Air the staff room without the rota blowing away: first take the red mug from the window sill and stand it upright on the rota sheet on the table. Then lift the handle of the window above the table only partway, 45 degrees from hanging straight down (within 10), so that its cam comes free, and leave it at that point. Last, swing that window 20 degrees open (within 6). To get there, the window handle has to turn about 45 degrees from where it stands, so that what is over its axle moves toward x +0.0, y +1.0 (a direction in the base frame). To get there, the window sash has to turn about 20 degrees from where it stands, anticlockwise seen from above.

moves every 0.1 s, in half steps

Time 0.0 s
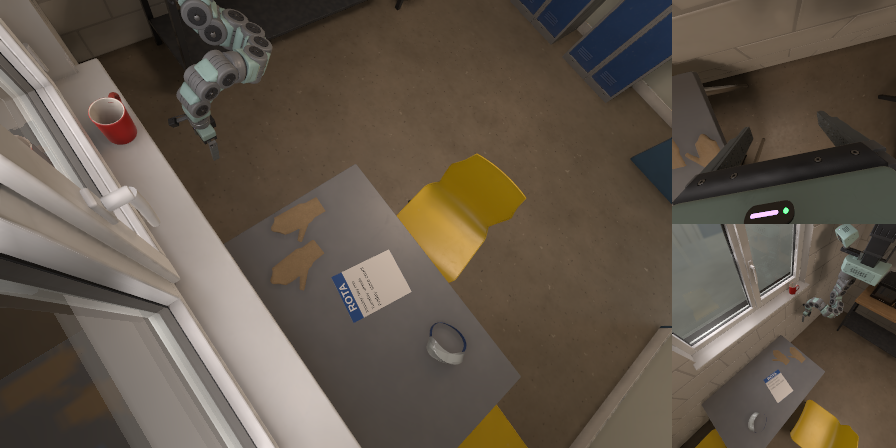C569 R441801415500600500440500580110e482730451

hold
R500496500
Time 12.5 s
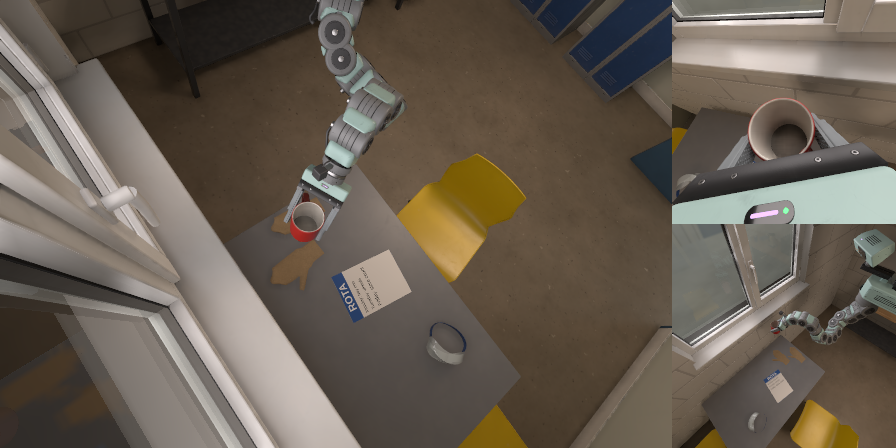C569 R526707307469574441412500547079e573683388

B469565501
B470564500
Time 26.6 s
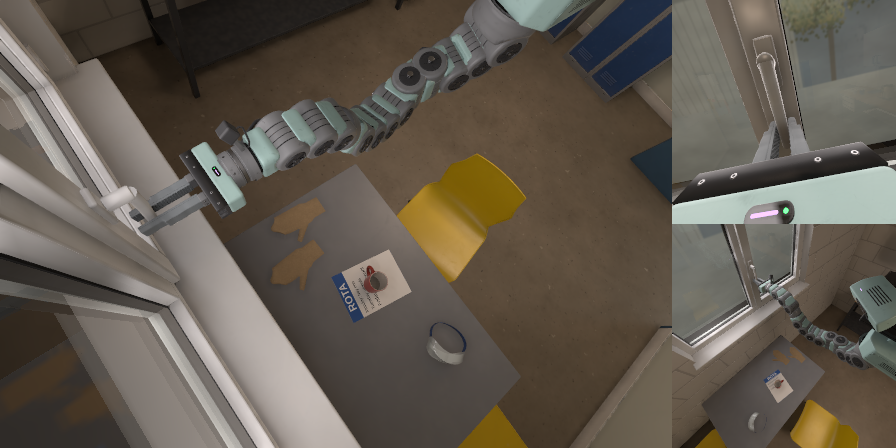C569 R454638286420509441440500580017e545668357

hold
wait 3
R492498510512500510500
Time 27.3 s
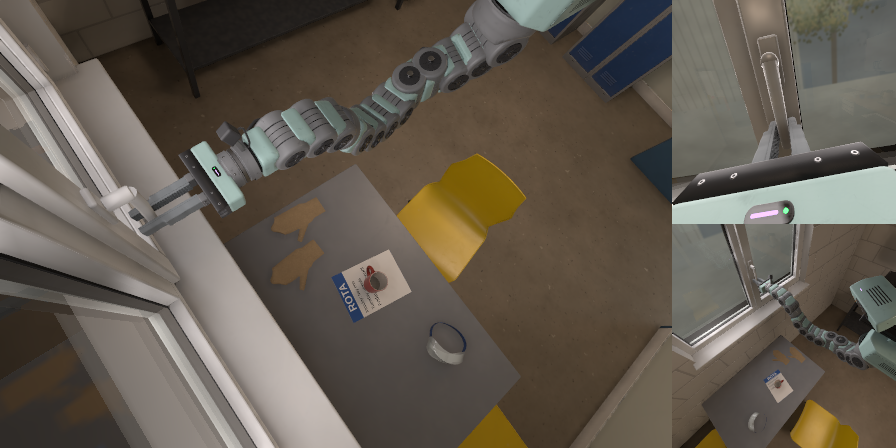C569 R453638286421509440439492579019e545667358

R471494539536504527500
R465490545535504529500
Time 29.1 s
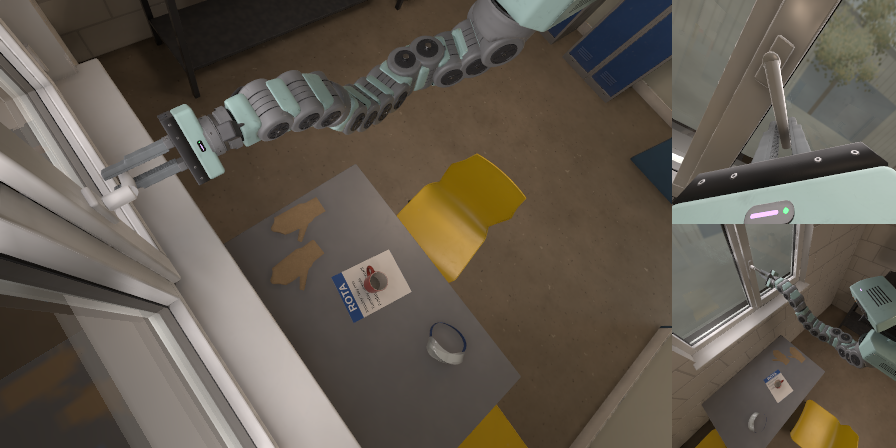C569 R444632300417507445457428555018e539662367

R504500508490500496500
hold
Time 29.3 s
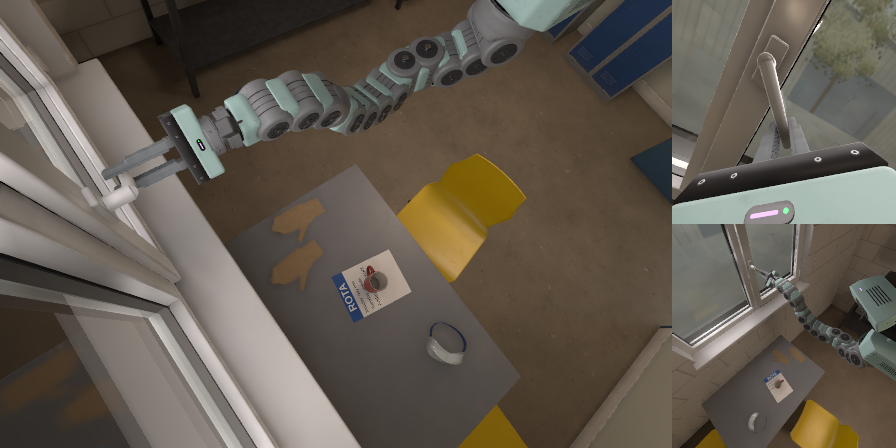C569 R444632300417506444456432558017e539663367

R504500508500500500500
hold
hold
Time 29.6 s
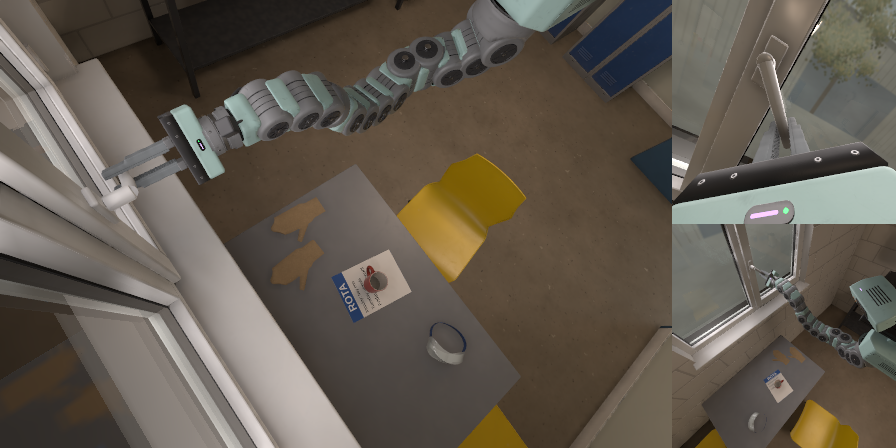C569 R444632300417506444456432558017e539663367

R496490512510502506500
R490482516520502514500
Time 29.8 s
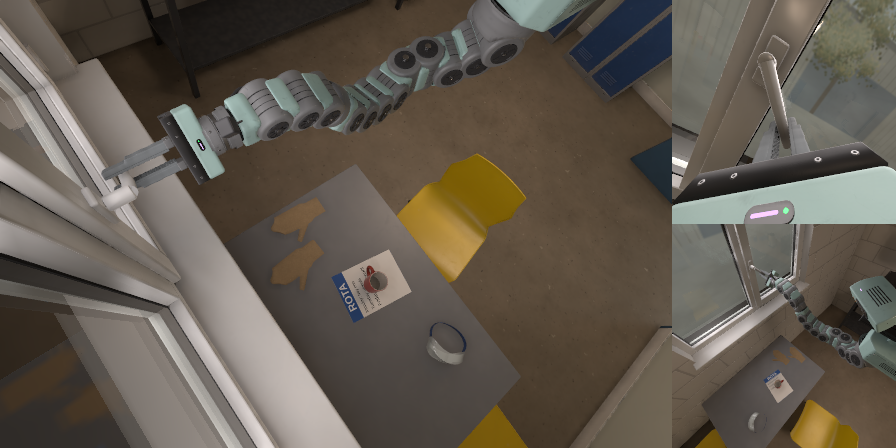C569 R444632300417507444457430556018e539662367

R486470522528502522500
R482462526532502527500
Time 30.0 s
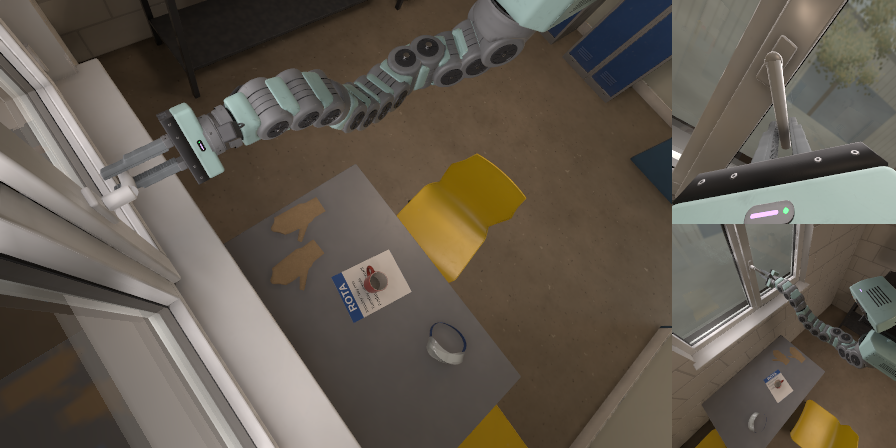C569 R444631300417507444459424551019e539661368

R479452530531502529500
R482448528531502529500
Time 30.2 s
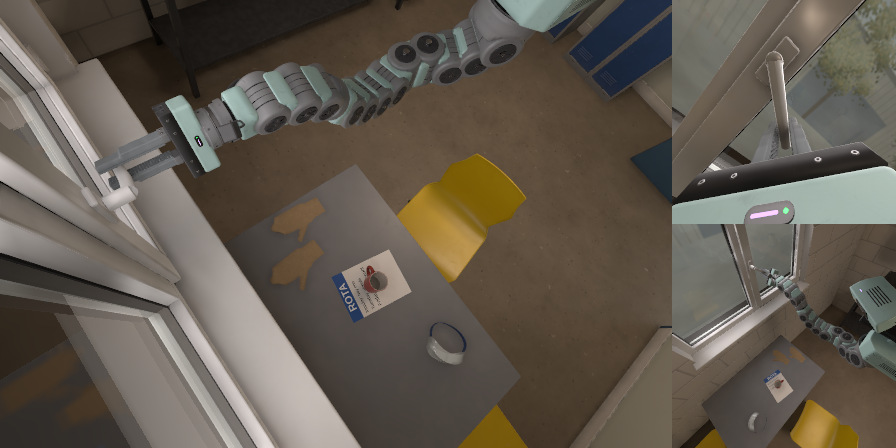C569 R442628302417506445467414540019e538659369

R482446526532502529500
R486444524531502531500
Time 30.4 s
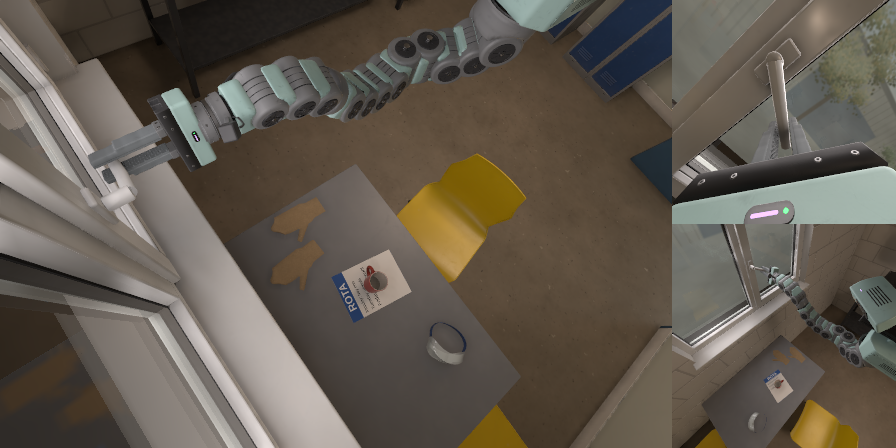C569 R441626303417506445474408530019e536656371

R488442524531502531500
R490442520529502531500
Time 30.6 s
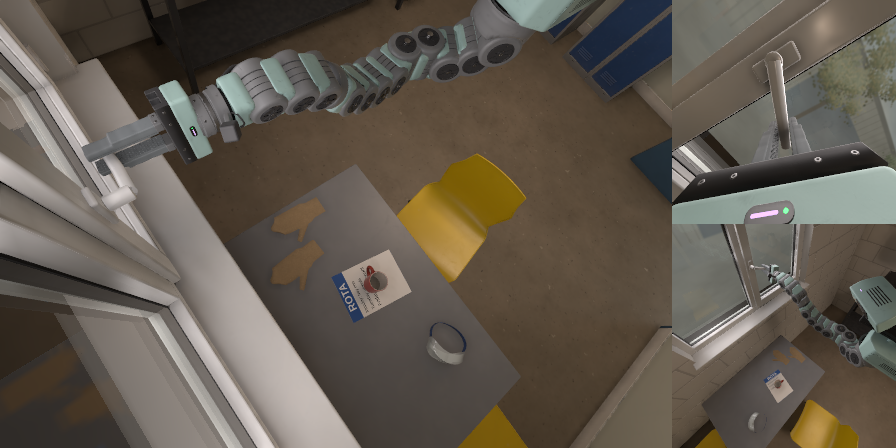C569 R440623304416505446482404520019e536653373

R492446516526502526500
R494454512520502520500
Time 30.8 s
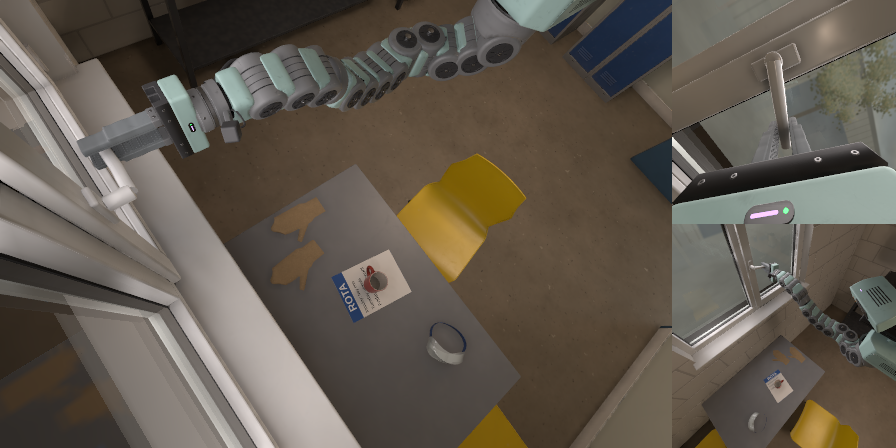C569 R440621305416504446487402514019e535651374

R500462512510500514500
R506472516500500508500
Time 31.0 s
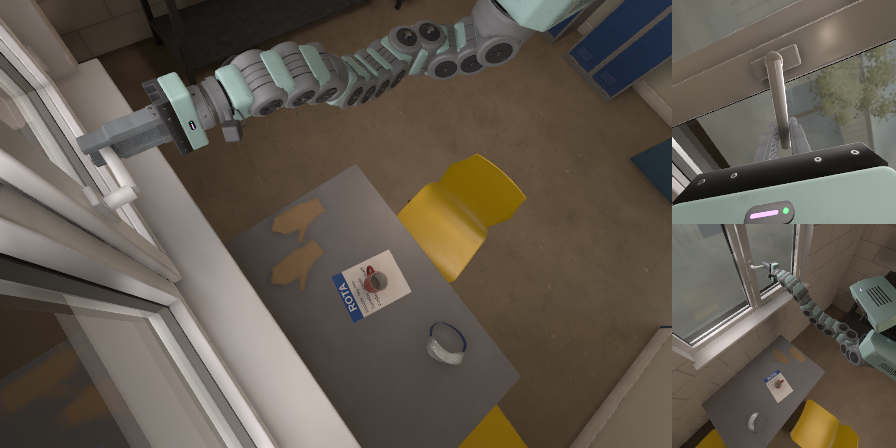C569 R441620306416503446490401510019e535650375

R512480518494498502500
R512486518490496498500
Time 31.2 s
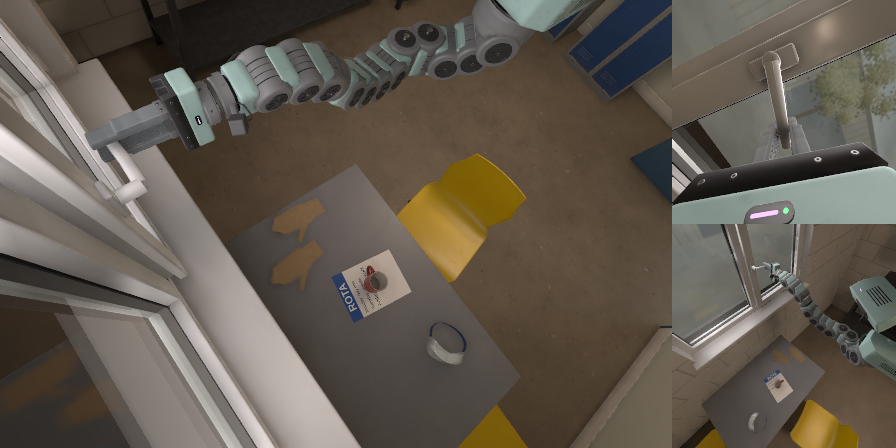C569 R443620308417504445487402513018e536652376

R512492514490494498500
R510496512492496500500
